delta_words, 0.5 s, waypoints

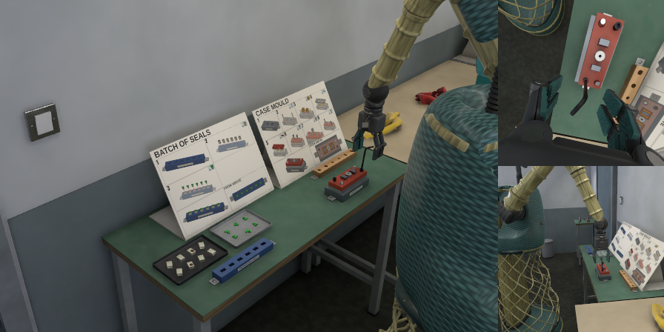R 426 913 1683, 0 100 1, -70 -1 72, 72. Base. Camera 1058, 0 50 86, 100 0 0

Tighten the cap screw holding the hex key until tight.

R up 1 ccw 67 tipright 1 B500500500
